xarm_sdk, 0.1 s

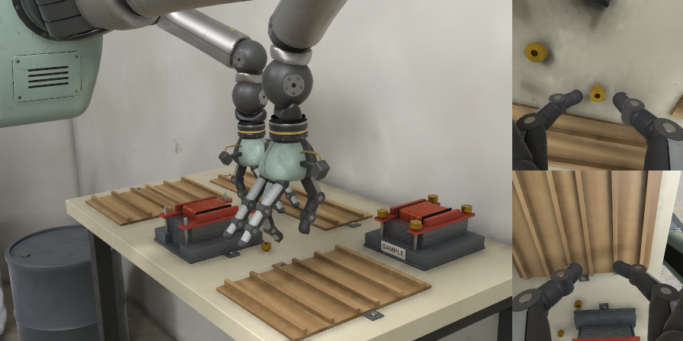R 361 -285 101, 1 1 -100, -100 -1 -1, 34, tips 0 -27 145, 23 102 129, 0 25 146, -23 101 131. L 526 75 20, 0 0 -100, -19 98 0, 33, tips 0 27 145, 23 -102 129, 0 -25 147, -23 -102 129. Base. Camera -221 -1081 470, 53 81 -27, 83 -55 -3
right.set_servo_cartesian([361.3, -284.5, 101.1, -179.3, 0.4, -89.6])
right.set_gripper_position(227)
right.move_thumb(0.0, -26.6, 144.8)
right.move_index(23.0, 102.1, 129.2)
right.move_middle(0.0, 24.9, 146.3)
right.move_ring(-23.0, 100.6, 131.0)
left.set_servo_cartesian([525.7, 74.9, 20.1, -179.9, 0.0, -169.2])
left.set_gripper_position(226)
left.move_thumb(0.0, 26.6, 145.1)
left.move_index(23.0, -102.3, 129.4)
left.move_middle(0.0, -24.6, 146.5)
left.move_ring(-23.0, -102.3, 129.4)
base.move(0.0, 0.0, 0.0)

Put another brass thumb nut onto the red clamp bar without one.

right.set_servo_cartesian([361.3, -284.5, 101.1, -179.3, 0.3, -89.4])
right.set_gripper_position(229)
right.move_thumb(0.0, -25.9, 144.5)
right.move_index(23.0, 102.2, 129.2)
right.move_middle(0.0, 24.6, 146.3)
right.move_ring(-23.0, 103.4, 128.2)
left.set_servo_cartesian([524.9, 75.1, 11.3, -179.9, 0.0, -169.3])
left.set_gripper_position(228)
left.move_thumb(0.0, 27.1, 145.0)
left.move_index(23.0, -103.1, 129.0)
left.move_middle(0.0, -24.9, 146.6)
left.move_ring(-23.0, -102.8, 129.7)
base.move(0.1, 0.0, 0.0)
